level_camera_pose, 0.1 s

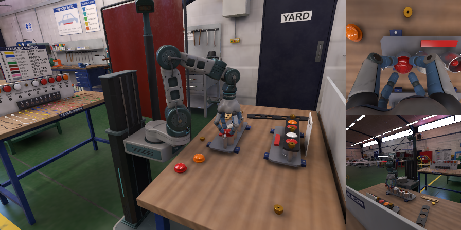R 244 424 894, 0 100 0, 96 0 27, 45, tips 0 -32 157, 32 0 157, 0 32 157, -32 0 157. Base. Camera 524, -2 35 94, 100 7 0
R561606473500600500596500527045t500500500i500500500m500500500r500500500 B500500500

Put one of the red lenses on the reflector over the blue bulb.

R561602473500600500596500527056t500494500i506500500m500506500r494500500
